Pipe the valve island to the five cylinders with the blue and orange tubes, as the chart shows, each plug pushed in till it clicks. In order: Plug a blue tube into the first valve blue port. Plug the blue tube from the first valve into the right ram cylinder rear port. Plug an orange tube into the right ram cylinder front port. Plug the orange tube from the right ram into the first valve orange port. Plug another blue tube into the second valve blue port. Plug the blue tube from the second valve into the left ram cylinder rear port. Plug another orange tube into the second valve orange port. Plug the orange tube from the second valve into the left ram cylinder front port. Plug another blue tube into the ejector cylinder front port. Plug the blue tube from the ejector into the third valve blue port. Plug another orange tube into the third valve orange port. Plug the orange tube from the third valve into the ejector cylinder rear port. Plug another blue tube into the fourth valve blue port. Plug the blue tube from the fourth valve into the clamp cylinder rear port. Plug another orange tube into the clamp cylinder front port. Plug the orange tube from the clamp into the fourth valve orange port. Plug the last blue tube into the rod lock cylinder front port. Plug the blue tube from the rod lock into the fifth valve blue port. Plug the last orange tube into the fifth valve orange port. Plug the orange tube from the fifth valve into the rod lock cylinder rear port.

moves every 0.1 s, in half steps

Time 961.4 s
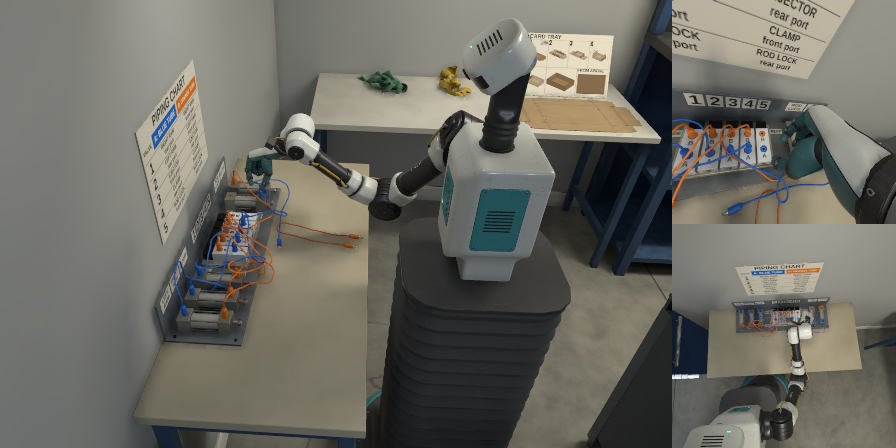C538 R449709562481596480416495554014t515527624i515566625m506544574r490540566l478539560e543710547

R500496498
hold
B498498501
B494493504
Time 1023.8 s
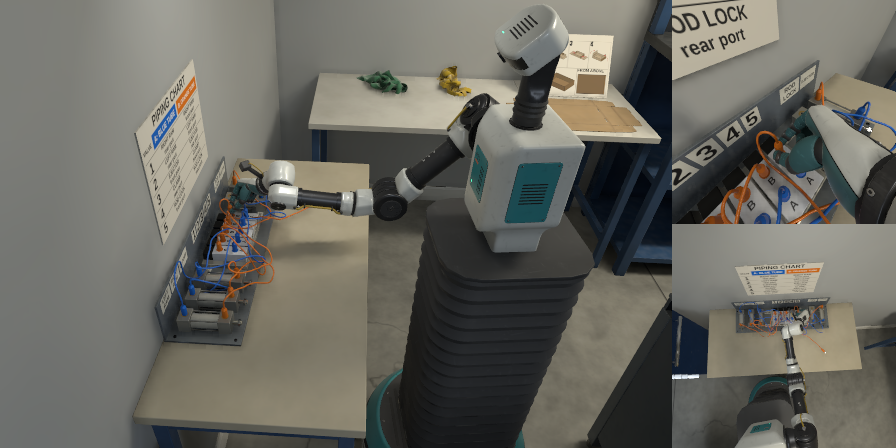C538 R428732564443578475463502593002t515535624i516558626m507545563r490543555l478542551e544706541

R504510498t501514496i502486495
R502496500t501517494i502483493
hold
Ri503483494
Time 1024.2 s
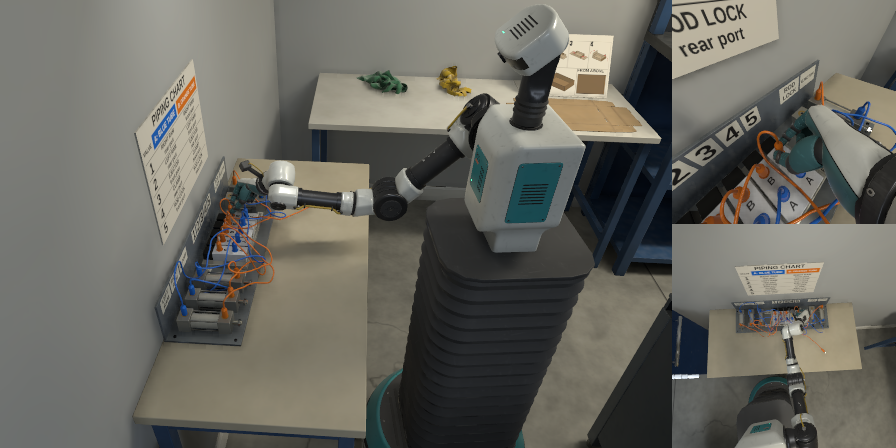C538 R428732564443579475463502593002t515535624i516558625m507545563r490543555l478542551e544706541

R502496498
hold
hold
Rt501512496i501488495
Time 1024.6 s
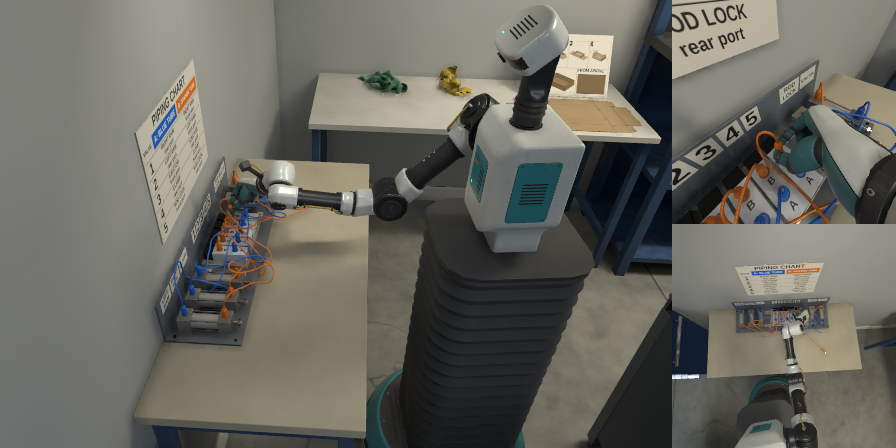C538 R429732564443579475463502593002t515535624i517558626m507545563r490543555l478542551e544706541

hold
hold
R502498498
hold
R502500498
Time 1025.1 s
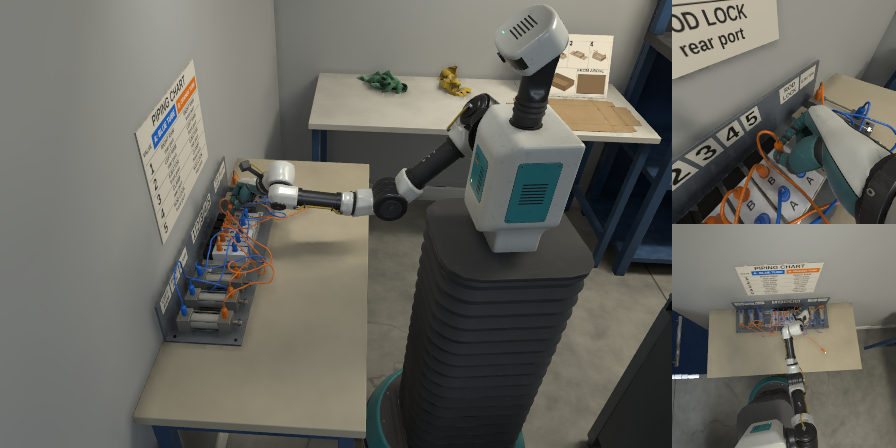C538 R428732564443579475463502593002t515535624i516558625m507546563r490543555l478542551e544706541

R502502500
Rt501513496i502487496
R504504500t501516495i502484495
R504506498t501518494i503482493
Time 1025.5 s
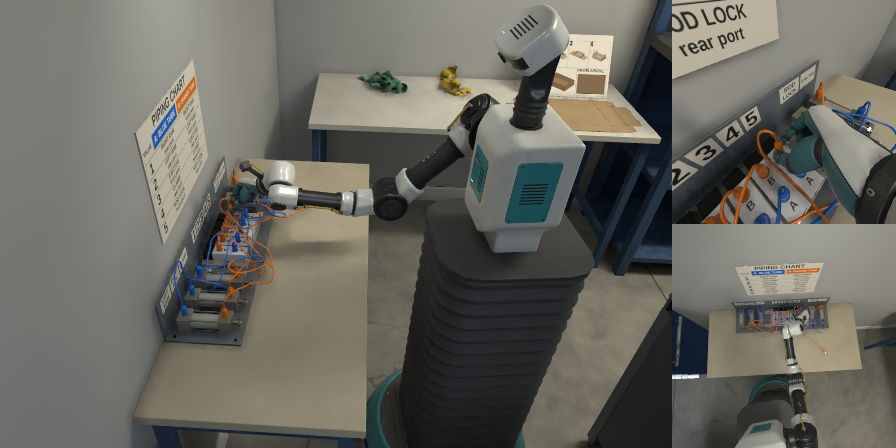C538 R428732564443578475463502593002t516535624i516558626m507545563r490543555l478542551e544706541

R502510498t501520493i503479492
R502496498500500500500t501522491i504477490
Rt502524491i505476490
hold
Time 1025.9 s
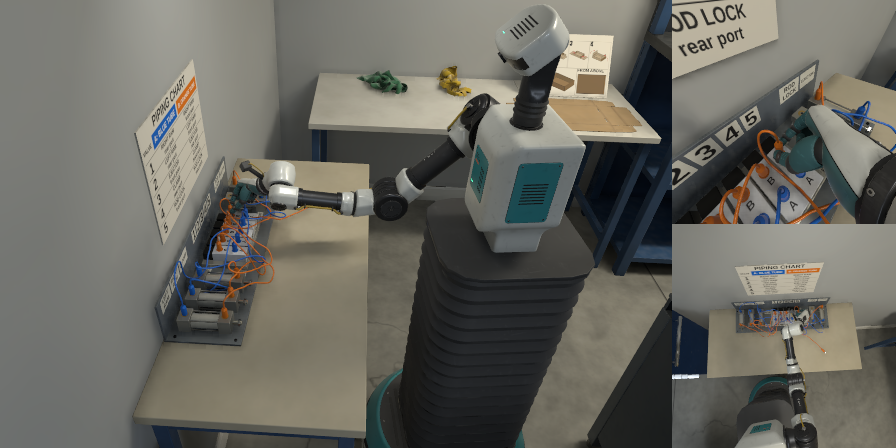C538 R428732564443578475463502593001t515536624i516558626m507545563r490543555l478542551e544706541

hold
hold
hold
R500494498t502520493i504479492m500500499
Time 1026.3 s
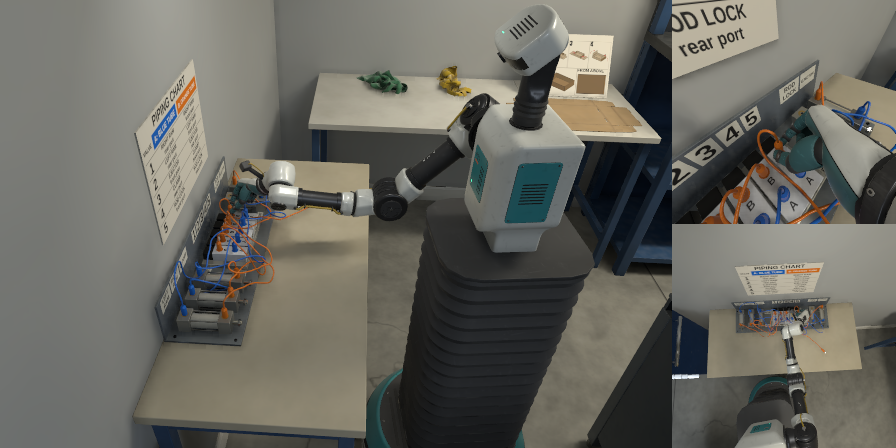C538 R428732564443578475463502593001t516536624i516558626m507545563r490543555l478542551e545706541

R500488498t500512496i502487495
R502482498
R502478498
R502484498t501513496m500500501
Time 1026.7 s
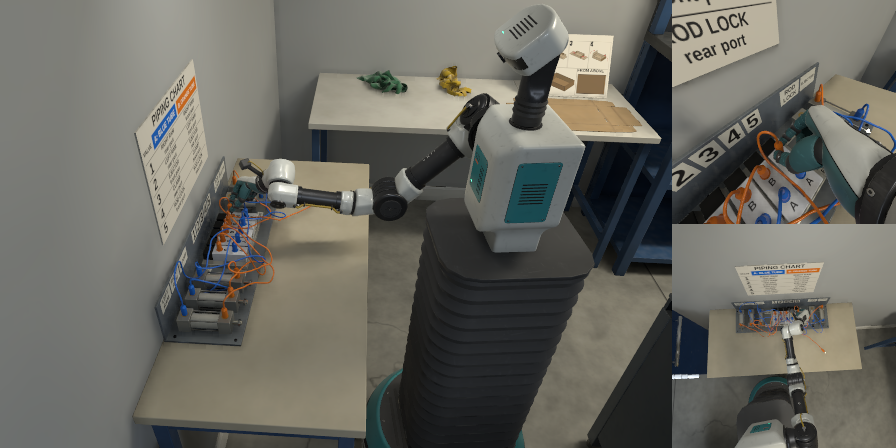C538 R428730564443578475463502593002t515535625i516559626m507545562r490543555l478542551e544706541

R502488498
R502492498
hold
hold
